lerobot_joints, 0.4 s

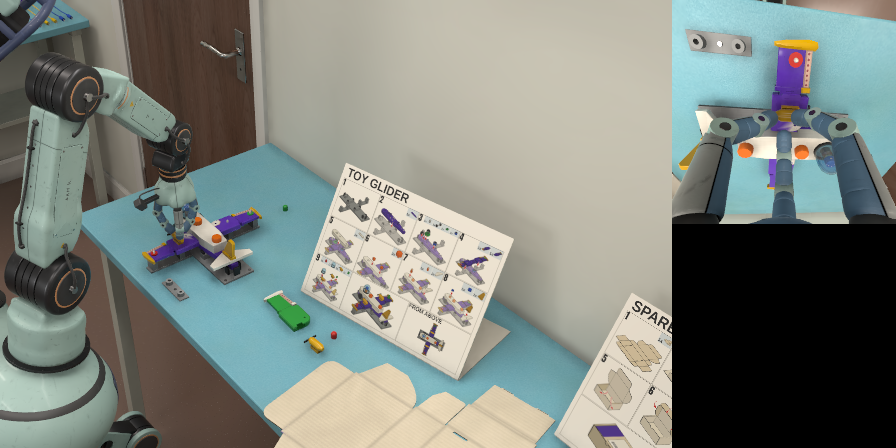R joints -21 -1 128 -2 41 -44, 308 135 88, 2 6 -100, 40 92 6, 18, tips 0 -16 146, 15 9 147, -14 9 147. Torso joints 157. Base. Camera -445 -1431 1300, 50 65 -57, 80 -61 0
{"j1.pos": -21.4, "j2.pos": -1.1, "j3.pos": 127.7, "j4.pos": -2.2, "j5.pos": 40.8, "j6.pos": -44.0, "grip.pos": 13, "thumb_x.pos": 0.0, "thumb_y.pos": -16.3, "thumb_z.pos": 146.4, "index_x.pos": 15.4, "index_y.pos": 8.7, "index_z.pos": 146.6, "middle_x.pos": -14.5, "middle_y.pos": 8.5, "middle_z.pos": 147.0, "t1.pos": 157.3, "forward.pos": 0.0, "left.pos": 0.0, "turn_left.pos": 0.0}

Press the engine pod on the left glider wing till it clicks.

{"j1.pos": -24.5, "j2.pos": 0.1, "j3.pos": 126.1, "j4.pos": -6.8, "j5.pos": 43.6, "j6.pos": 10.6, "grip.pos": 1, "thumb_x.pos": 0.0, "thumb_y.pos": -7.9, "thumb_z.pos": 146.5, "index_x.pos": 7.9, "index_y.pos": 5.1, "index_z.pos": 146.8, "middle_x.pos": -7.1, "middle_y.pos": 3.8, "middle_z.pos": 146.8, "t1.pos": 157.3, "forward.pos": 0.0, "left.pos": 0.0, "turn_left.pos": 0.0}
